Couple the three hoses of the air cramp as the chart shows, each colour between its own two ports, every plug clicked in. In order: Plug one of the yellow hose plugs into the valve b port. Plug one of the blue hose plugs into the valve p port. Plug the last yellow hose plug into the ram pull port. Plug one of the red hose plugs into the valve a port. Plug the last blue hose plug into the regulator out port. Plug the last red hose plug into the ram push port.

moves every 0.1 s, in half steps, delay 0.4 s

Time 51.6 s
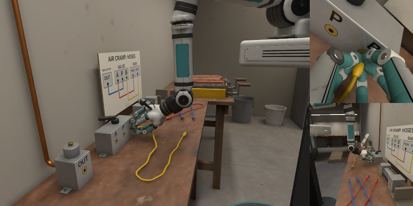C515 R476580452417552522540526588008t500488645i511497645m505509644r493512646l487493646e533446439

R477498507494510487500
R477498509494502485500
R478496511494496485500
R480498514495490487500
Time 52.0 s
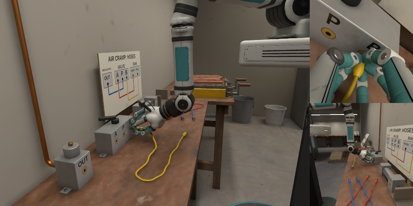C515 R475580452420552530549527583008t500489644i511497645m505510645r493513646l487494646e533446434

R482500514499486494500r525462456l543516457
R482502514500486502500
R480504514501492508500
R478506511501502510500
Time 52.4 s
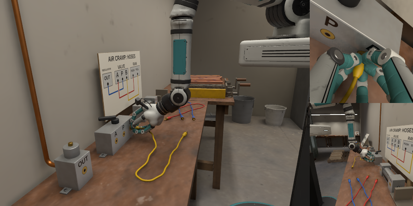C515 R475580452425561526549525584008t500490644i511497644m504510645r492513647l486494647e534441437

R477504509501506506500
R479504508500508502500t500529477l542518456
R489502505
R496502503
